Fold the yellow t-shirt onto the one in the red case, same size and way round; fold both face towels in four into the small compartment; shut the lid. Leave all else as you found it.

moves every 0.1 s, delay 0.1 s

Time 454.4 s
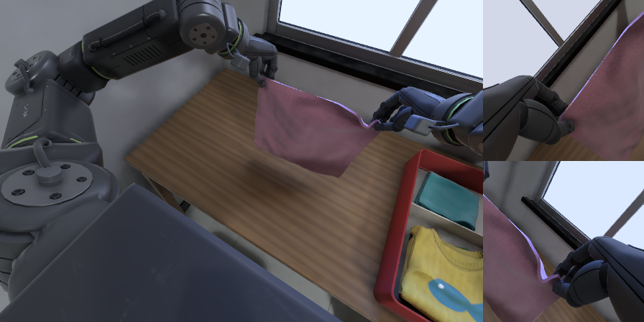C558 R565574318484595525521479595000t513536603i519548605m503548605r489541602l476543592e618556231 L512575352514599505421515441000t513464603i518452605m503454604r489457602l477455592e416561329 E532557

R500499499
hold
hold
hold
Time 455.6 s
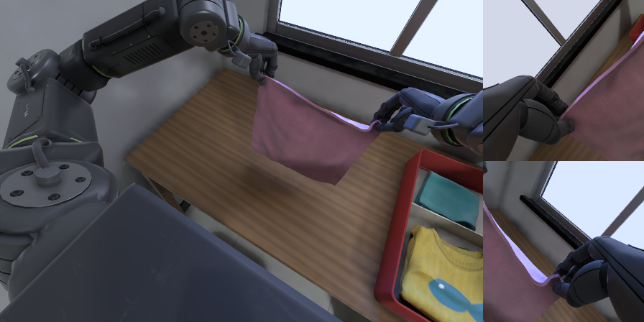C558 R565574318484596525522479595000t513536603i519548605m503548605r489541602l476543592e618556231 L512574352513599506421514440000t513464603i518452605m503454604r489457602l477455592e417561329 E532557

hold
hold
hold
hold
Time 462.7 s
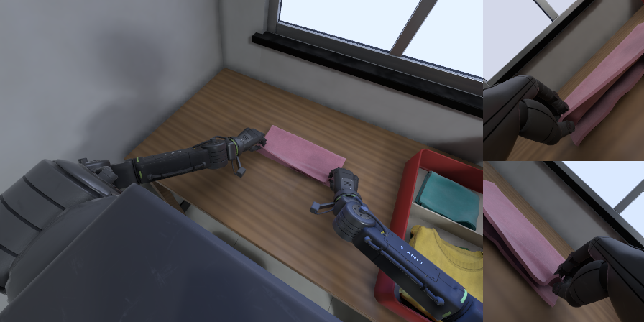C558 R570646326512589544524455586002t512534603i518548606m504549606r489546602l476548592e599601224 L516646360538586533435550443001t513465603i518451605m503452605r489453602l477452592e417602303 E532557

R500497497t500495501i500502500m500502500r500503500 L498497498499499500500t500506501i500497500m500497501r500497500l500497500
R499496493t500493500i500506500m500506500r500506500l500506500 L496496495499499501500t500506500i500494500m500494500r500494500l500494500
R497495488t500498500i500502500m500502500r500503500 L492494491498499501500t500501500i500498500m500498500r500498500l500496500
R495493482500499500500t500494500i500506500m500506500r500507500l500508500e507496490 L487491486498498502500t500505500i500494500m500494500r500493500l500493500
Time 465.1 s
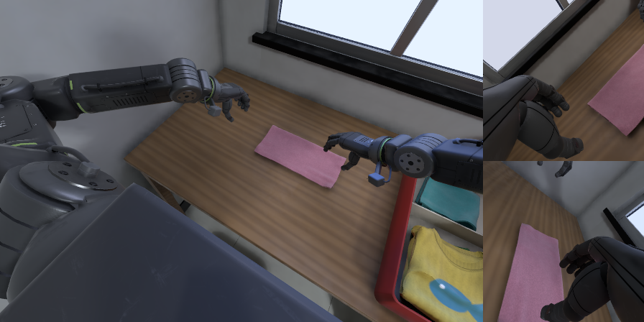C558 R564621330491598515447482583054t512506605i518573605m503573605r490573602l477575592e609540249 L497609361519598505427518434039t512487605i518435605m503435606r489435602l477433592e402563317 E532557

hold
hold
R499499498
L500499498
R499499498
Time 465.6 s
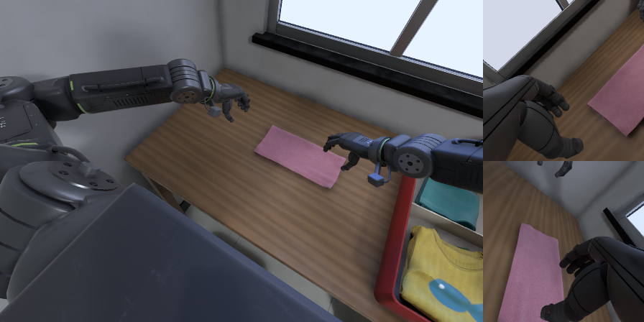C558 R564621330491598515447482583054t512506605i518573605m503573605r490573602l477575592e609540250 L497609361519598505427518434039t512487605i518435605m503435606r489435602l477433592e402563317 E532557

hold
hold
R495505504499497499500r500501500
R491511511498493498500t500498500i500501500m500501500l500501500
R484520521497488496500r500501500
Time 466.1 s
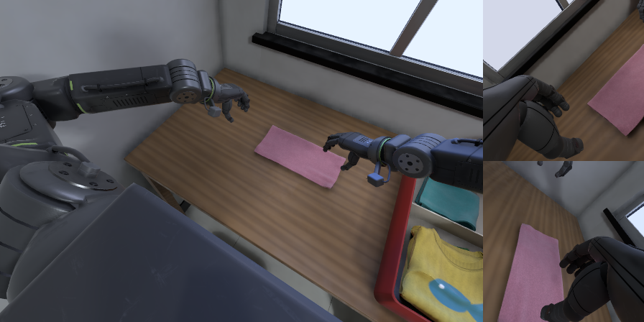C558 R564621331491598515447483583054t512506605i518573605m503573605r490573602l477575592e609541250 L497609361519598505427518434039t512487605i518435605m503435606r489435602l477433592e402563317 E532557

R480526528496485495500i500502500m500502500r500502500l500502499
R477530532496482494500
R475531533496481494500t501499500i500502500
R475531533496481494500m500501500
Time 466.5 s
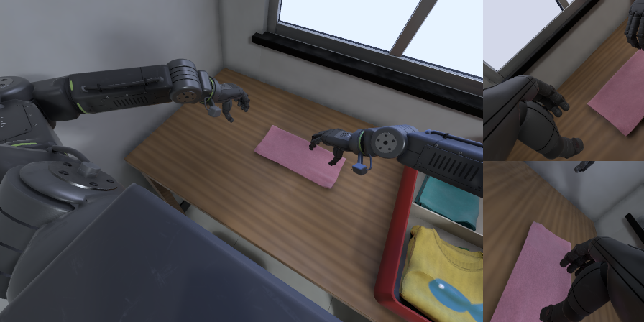C558 R558629339494600508433490574057t512504605i518574605m503574605r489575602l477575592e603558257 L497609361519598505427518434039t512487605i518435605m503435606r489435602l477433592e402563317 E532557

R476531532496482494500t500499500
R481529525497486496500
R486526516499491497500
R493522507500496498500
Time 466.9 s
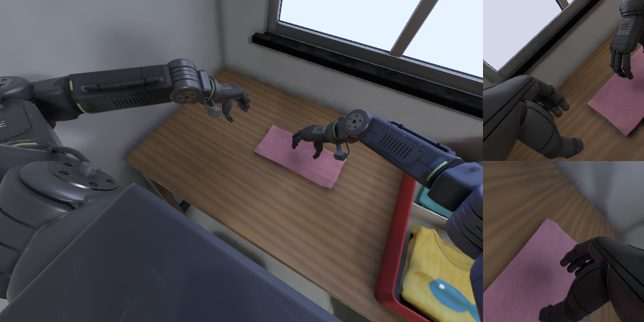C558 R550640350499600502418498558059t513504605i518575605m503575605r489575602l477574592e584572270 L497609361519598505427518434039t512487605i518435605m503435606r489435602l477433592e402563316 E532557

R497518502
R499513500
R500509499
hold
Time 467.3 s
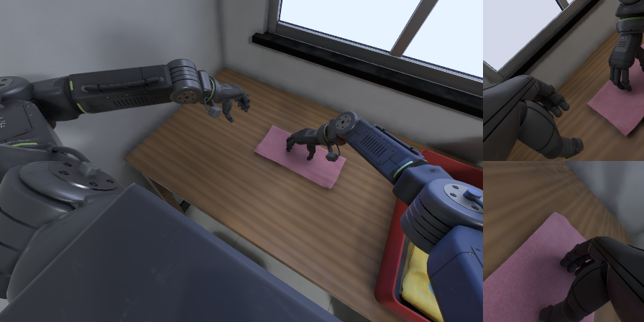C558 R548647353500600501416500555059t512503605i518575605m503575605r489575602l477574592e574577273 L498609361519598505427518434039t512487605i518435605m503435606r489435602l477433592e402563317 E532557

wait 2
Rm500501500
hold
R501502498t500502500i500498500m500498500r500498500l499501500
Rt500504500r500494500l499497500
Rt501514500i499492500m500496500
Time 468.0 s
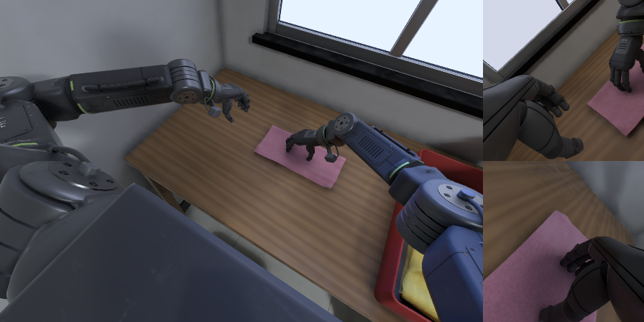C558 R549648353501600502416500555059t512503605i518575605m503575605r490575602l477574592e574577273 L498609361519598505427518434039t512487605i518435605m503435606r489435602l477433592e402563317 E532557

Rt501524498i499487500m500493500
Rt502525496i500486499m500492499r500497500l500498499
Rt501520496i500487498m500491499r500493500l500494500
R500502498t501510498i500490499m500492500r500491500l500494500
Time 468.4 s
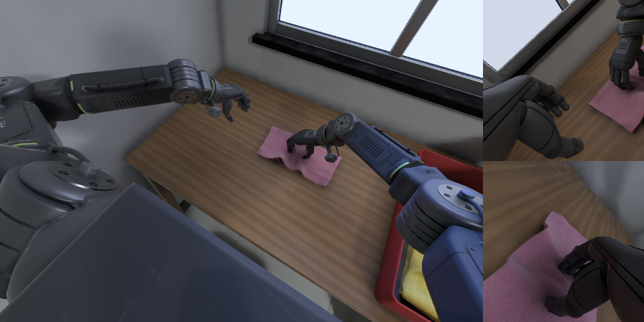C558 R549648353501600502416500555033t513521604i517566605m503569605r490569602l477570592e574577273 L498609361519598505427518434039t512487605i518435605m503435606r489435602l477433592e402563317 E532557

Rt500499501i500496500m500496501r500495500
Rt499488502i500504501m500502501r500502500l500502500
Rt499482503i500508501m500506501r500506500l500505500
Rt499483502i500509501m500506501
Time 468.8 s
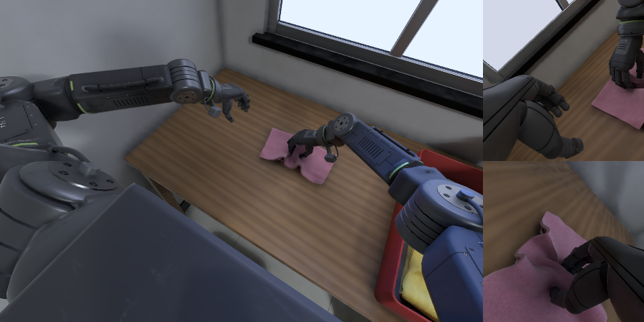C558 R549648353500600502416499555022t513526603i517560605m503562604r490563602l477565592e574577273 L498609361519598505427518434039t512487605i518435605m503435606r489435602l477433592e402563317 E532557

Rt500485501i500509500m500506501
Rt500489500i501507500
Rt500491500m500503501
Rt500499500i500499500m500499500r500498500l500498500
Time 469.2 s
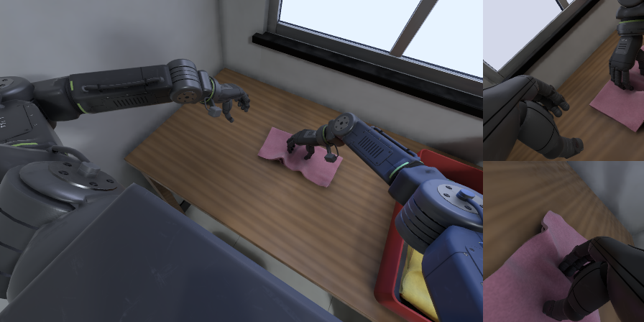C558 R549648353501600502416500555045t512510604i517568605m503568605r490568602l477570592e574577273 L498609361519598505427518434039t512487605i518435605m503435606r489435602l477433592e402563317 E532557

Rt501511499i500496500r500495500l500495500
Rt501521497i500491499m500496499
Rt502528494i500487498m500494499
Rt502523494i500487498m500493499r500497500l500497500
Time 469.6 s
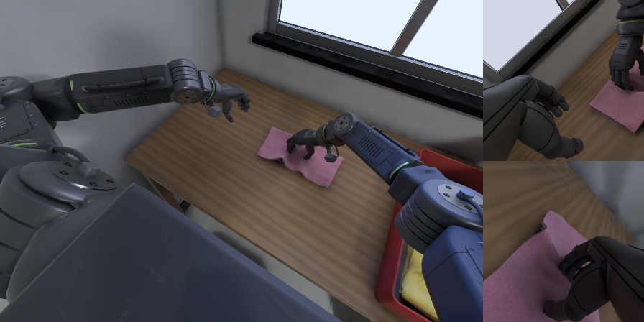C558 R549648353501600502416500555039t513515604i518566605m503567605r490564602l477566592e574577273 L498609361519598505427518434039t512487605i518435605m503435606r489435602l477433592e402563317 E532557

Rt501515496i500489498m500493499r500495500l500495500
Rt500505500i500493499m500494500r500494500l500494500
Rt500500501i500495500r500494500l500494500
Rt500501500i500494499r500495500
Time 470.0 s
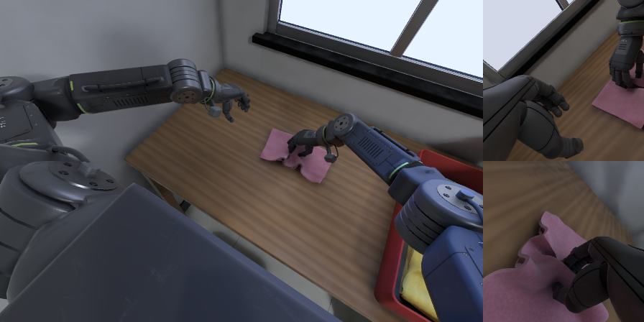C558 R548649353500600502416499555012t514534600i518557604m503560604r490559602l476561592e574578273 L498609361519598505427518434039t512487605i518435605m503435606r489435602l477433592e402563317 E532557

Rt500503499i500493499m500496500r500496500l501496500
Rt500505499m500496500
Rt501510496i499490498m500495499r500498500
Rt501512496i499489498m500494499r500498500l500499500
Ri499489497r500498500l500499500
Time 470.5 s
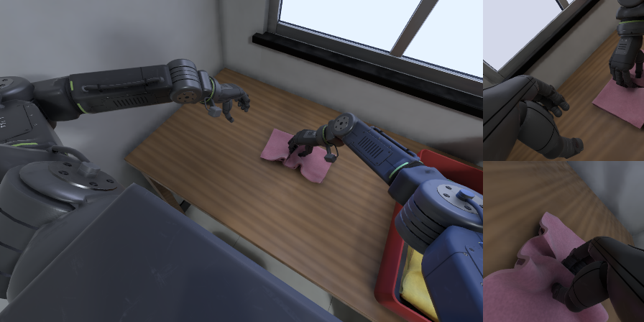C558 R548648353500600502416499555010t514534601i518555605m503556604r490554602l477555592e574577273 L498609361519598505427518434039t512487605i518435605m503435606r489435602l477433592e402563317 E532557

Rt501512496i500489497m500495499r500497500l500498500
Rt501513495i500488497m500494499r500497500l500497500
Ri500488496
Rt501513494i499487496m501494498r500497500
Rt501514494m501494498l500499500
hold
Ri500487496
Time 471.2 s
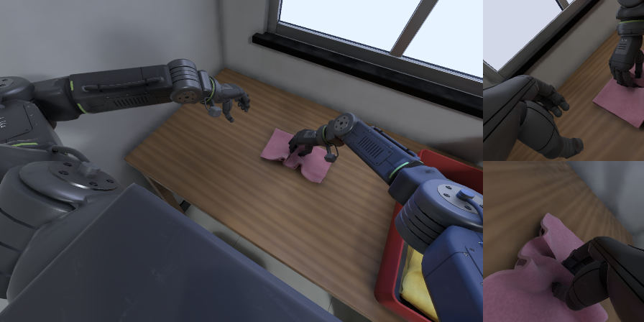C558 R548648353500600502416499555007t514534602i517555605m504554605r489550603l477551592e574577273 L498609361519598505427518434039t512487605i518435605m503435606r489435602l477433592e402563317 E532557

Rm500494498l500499500
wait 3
R502501498
hold
R502500497500499499500
R502500497t501509497i500490497m500496499r500500499l500502500
Rt499497501i500496499m500499500r500504499l500505500
R502499497t499487502i500503500m500504500r500508500l500507500
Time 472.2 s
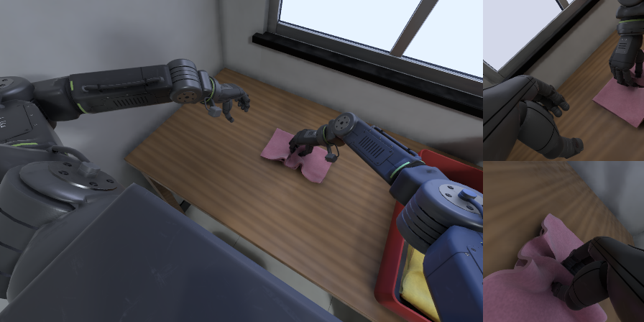C558 R549648353501600502416500554008t514534602i518555605m503554605r489550602l477551592e574577273 L498609361519598505427518434039t512487605i518435605m503435606r489435602l477433592e402563317 E532557

R502498497t499488502i500501500m500502500r500506500l500506500
R501496497t499484502i500507500m500508500r500509500l500509500
R499493496t499490501i500504500m500504500r500503500l500504500
R496488493t499486500i500509500m500508500r500507500l500508500
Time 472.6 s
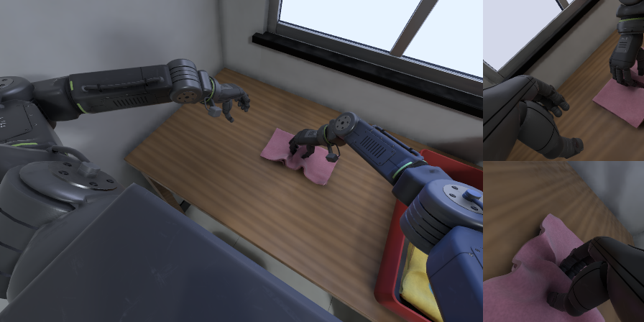C558 R549647352501600502416500554027t513519604i518559605m503559605r489559602l477561592e575577272 L498609361519598505427518434039t512487605i518435605m503435606r489435602l477433592e402563317 E532557

R494485491t500497500i500502500m500501500r500502500l500502500
R493484488t500496500i500506500m500506500r500507500l500507500
R491487486t501500500i500502500m500503500r500504500l500504500
R489490485t500494500i500508500m500509500r500509500l500509500
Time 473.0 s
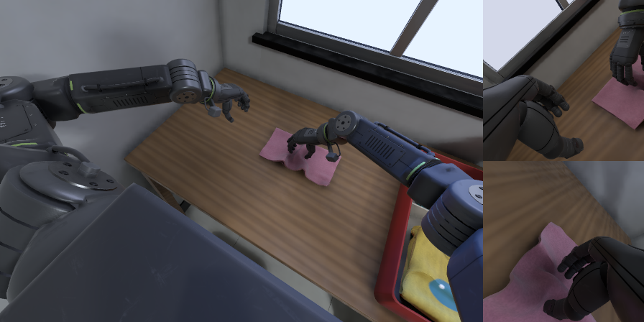C558 R547643350502600502416500554040t512512604i518565605m503564605r489565602l477567592e581574271 L498609361519598505427518434039t512487605i518435605m503435606r489435602l477433592e402563316 E532557

R488493484t500499500i500502500m500502500r500502500l500503500
R489495485t500494500i500506500m500506500r500506500l500505499
R490497487t500494500i500506500m500506500r500506500l500504499
R495499491l500505499
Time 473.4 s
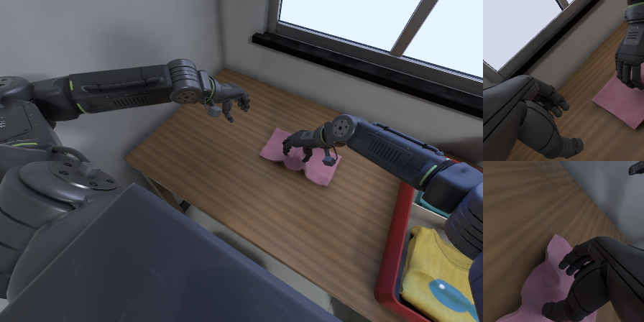C558 R543641345502600502416500554050t512508605i518571605m503571605r489571602l477573592e586571268 L497609361519598505427518434039t512487605i518435605m503435606r489435602l477433592e402563316 E532557

R498499495l500503499
hold
hold
hold
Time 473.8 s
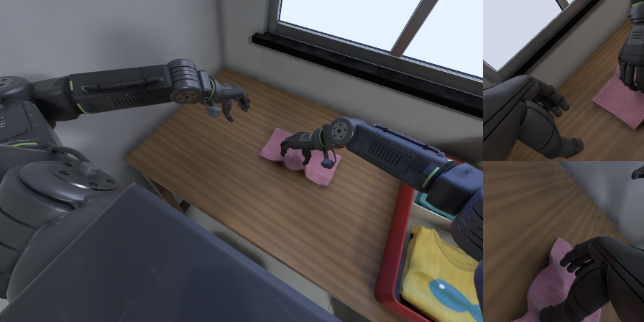C558 R542641344501600502416500554059t512503605i518575605m503575605r489575602l477575592e588570268 L497609361519598505427518434039t512487605i518435605m503435606r489435602l477433592e402563316 E532557

hold
R500499499
R501499499
hold
R501499499
hold
R500499499
hold
R500501498
R500506498
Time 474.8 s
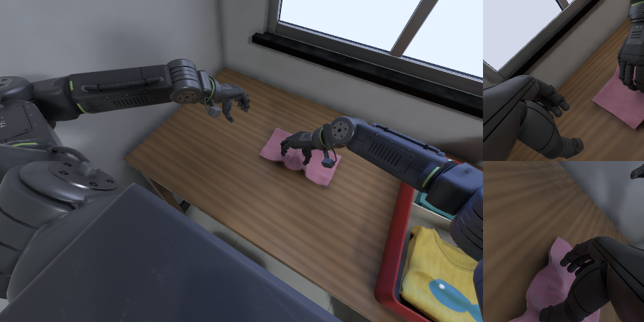C558 R542641344501600502416500554059t512503605i518575605m503575605r489576602l477575592e587570268 L497609361519598505427518434039t512487605i518435605m503435606r489435602l477433592e402563316 E532557

R501510497l500502499
R501512497
R501512497
R501512497
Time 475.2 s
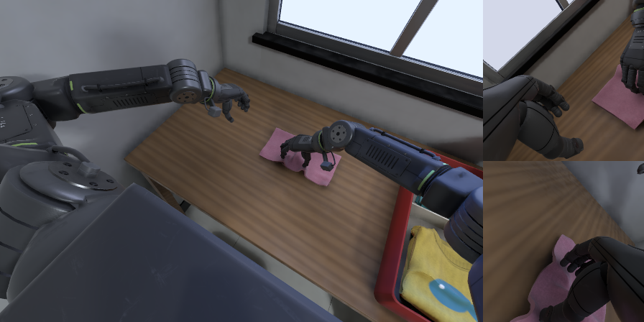C558 R542644343501600501416500554059t512503605i518575605m503575605r489576602l478574592e587572267 L497609361519598505427518434039t512487605i518435605m503435606r489435602l477433592e402563316 E532557

R501511497t500504500i500498500m500499500r500495500l499499500
R501509497t501514500i500493500m500496500r500494500l499497500
R501506498t502523498i499488500m500493500l499498500
R501503498t501522497i499488499m500492499r500496500l499498499
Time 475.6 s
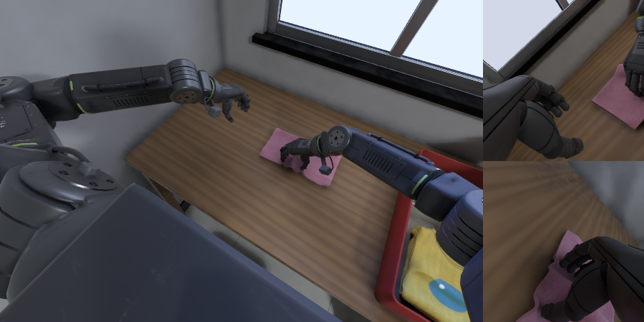C558 R543648343501600502416500554049t513511605i518571605m503573605r489571602l477570593e586575267 L498609361519598505427518434039t512487605i518435605m503435606r489435602l477433592e402563317 E532557

Rt501512498i500490499m500492500r500493500l499496498
Rt500504499i500493499m500492500r500490500l500492498
Rt500498500i500497500m500496500r500493500l500495499
Rt499492501i500503500m500501500r500501500l500502500
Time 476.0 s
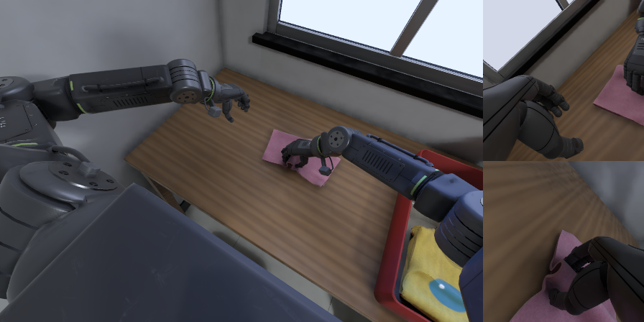C558 R543648343501600502416500554024t514526603i517561605m503563605r489562602l477563592e586576267 L498609361519598505427518434039t512487605i518435605m503435606r489435602l477433592e402563317 E532557

Rt499485502i500508501m500507501r500508500l500508501
Rt499484502i500510501m500508501r500509500
Rt500485501i500509501m500507501r500507500l501505500
Rt500489500i501507500m500505500l500503499
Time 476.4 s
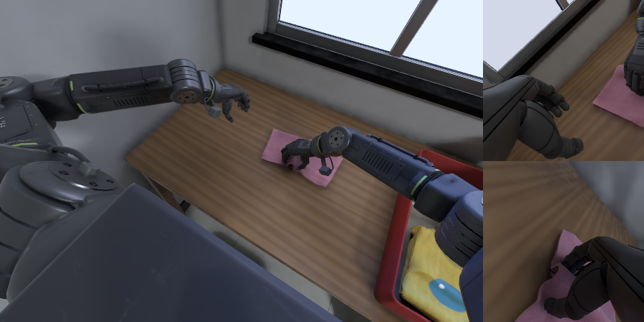C558 R543648343501600502416500554043t513513604i517567605m503569605r489569602l477570592e586576267 L498609361519598505427518434039t512487605i518435605m503435606r489435602l477433592e402563317 E532557

Rt500492500i501506500
Rm501502500
Rt500504500i500499500m500499500r500495500l500496500
Rt501516499i500492500m500496500
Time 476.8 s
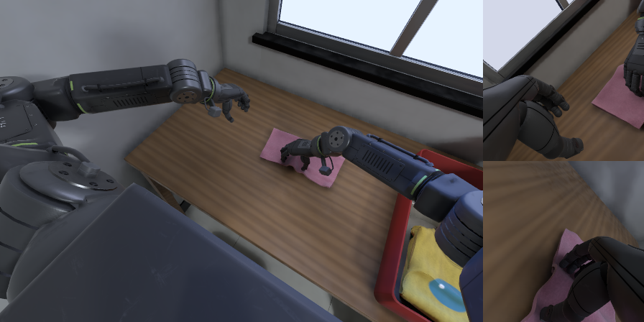C558 R543648343501600502416500554056t512504605i518573606m503572605r489571602l477572592e586576267 L498609361519598505427518434039t512487605i518435605m503435606r489435602l477433592e402563317 E532557

Rt502526497i499487499m500493499
Rt502526495i499486498m500493499r500498500l500498500
Rt501521495i500487498m500491499r500494500l500495500
R500501498t500507498i500492499m500492500r500492500l500492500
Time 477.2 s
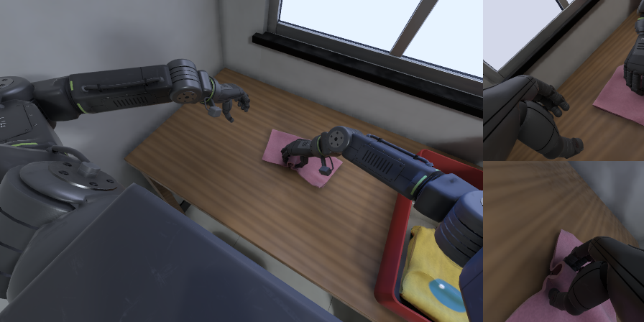C558 R543648343501600502416500554021t514529602i517560604m503566604r489566602l477567592e586576267 L498609361519598505427518434039t512487605i518435605m503435606r489435602l477433592e402563317 E532557

Rt500500501i500496500m500495500l500494500
Rt499492503i500501501m500499501r500499500l500499500
Rt499486503i500505501m500503501r500503500l500504500
Rt499485503i500507501r500505500l500505500
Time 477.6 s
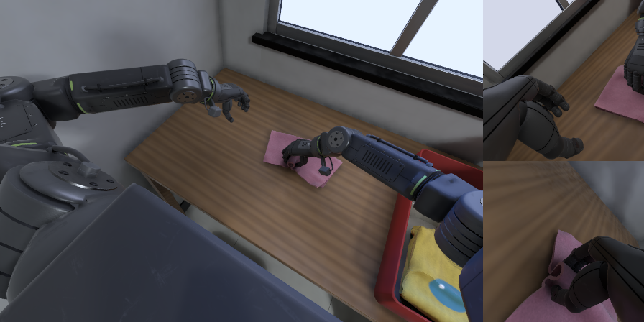C558 R543648343501600502416500554017t514529602i517557605m503560605r489560602l477561592e586576267 L498609361519598505427518434039t512487605i518435605m503435606r489435602l477433592e402563317 E532557

Rt499486502i500507501m500503501
Rt499489501i501507501m500503501
Rt500491500
Rt500494500i501505500
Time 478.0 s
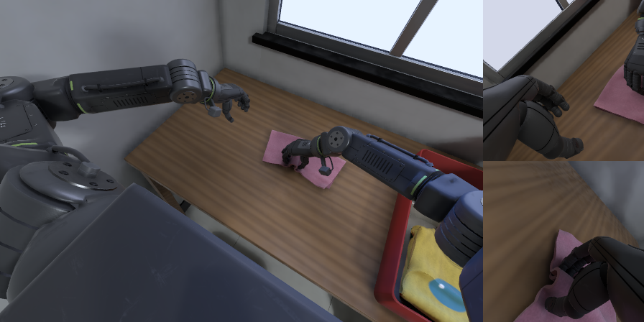C558 R543648343501600502416500554036t512515605i518563605m503563605r489564602l477566592e586576267 L498609361519598505427518434039t512487605i518435605m503435606r489435602l477433592e402563317 E532557

Rt501505500i500498500m500499500r500494500l500494500
Rt501516498i500493499m500496499r500493500l500493500
Rt502525495i499488498m500494498
Rt502525493i499488497m500493498
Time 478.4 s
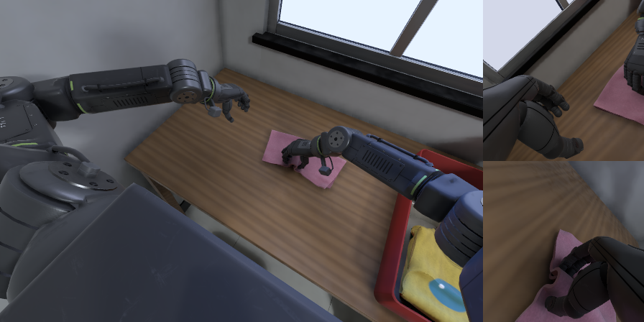C558 R543648343501600502416500554028t513521604i518560605m503562605r489559603l477560592e586576267 L498609361519598505427518434039t512487605i518435605m503435606r489435602l477433592e402563317 E532557

Rt502518494i499490498m500493499r500497500l500497500
Rt501508498r500496500l500496500
Rt501510496i500492498m500495499
Rt501510496i500491498m500495499r500496500l500496500
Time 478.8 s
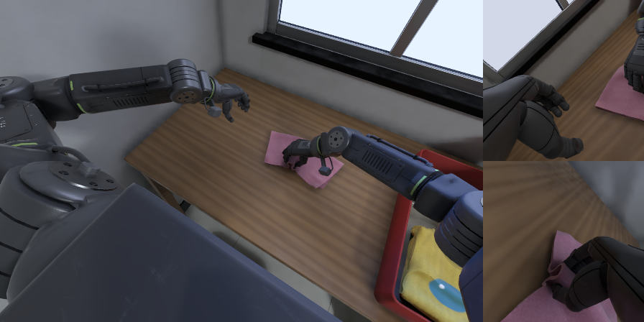C558 R542648343501600502416500554010t514533601i517554604m503556604r489555603l477556592e586576267 L498609361519598505427518434039t512487605i518435605m503435606r489435602l477433592e402563317 E532557

Rt500506498i500493499m500496500
Rt500502500i500495500m500498501
Rt500500501i500496499r500497499l500498500
Rt500500501i500497500l500498500
Rt500499501i500498500r500497500l500498500
